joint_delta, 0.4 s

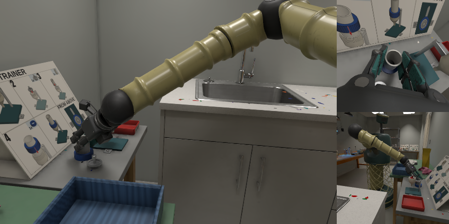R joints 112 44 47 110 -143 -48 -83, 871 -234 59, 75 -1 -66, -1 -100 0, 38. Torso joints 580. Camera 215 171 404, 59 -74 -31, -77 -63 4

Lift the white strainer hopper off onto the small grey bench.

R496500499498494502504522
